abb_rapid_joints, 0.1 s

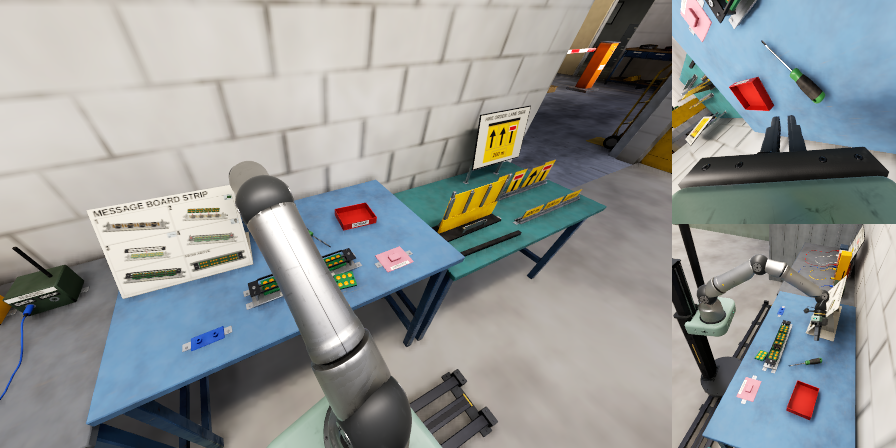R joints -1 50 -9 66 -35 66 42, 691 -192 166, -1 -63 -77, 53 66 -54, 10. Torso joints 553. Base. Camera 1 100 713, 61 -44 -66, -59 -81 0
MoveAbsJ [-0.6,50.0,-9.4,66.0,-35.4,65.7,42.0], vmax, fine, tool0;
g_MoveTo 10.1;
Set_torso [553.4];
Set_base [0.0,0.0,0.0];

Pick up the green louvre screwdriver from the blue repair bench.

g_MoveTo 8.8;
Set_base [0.1,0.1,0.0];
